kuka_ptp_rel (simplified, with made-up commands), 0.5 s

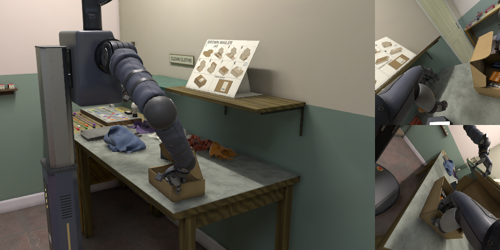R joints -4 69 -54 105 129 -22 -129, 278 -238 50, 29 20 -94, -3 98 20, 5, tips 16 33 124, 20 53 124, 3 53 125, -13 55 121, -28 54 109. L joints 7 60 -42 132 27 -27 20, 402 114 241, 30 -32 -90, -61 66 -44, 57, tips 15 -11 124, 21 -82 125, 4 -83 125, -13 -83 121, -27 -85 109. Torso joints 828. Base. Camera -382 -1458 651, 49 84 -24, 86 -50 0

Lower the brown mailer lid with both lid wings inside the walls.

R: PTP_REL {A1 13.75, A2 -6.00, A3 -8.09, A4 -2.89, A5 -13.20, A6 0.04, A7 17.44}
R: GRIP(0.0)
R: SET_thumb({thumb_x -0.6, thumb_y -1.4, thumb_z 0.5})
R: SET_index({index_x 0.6, index_y 0.8, index_z 1.0})
R: SET_middle({middle_x 0.1, middle_y -1.2, middle_z -0.5})
L: PTP_REL {A1 1.46, A2 2.48, A3 -0.56, A4 -1.36, A5 2.95, A6 2.65, A7 -0.83}
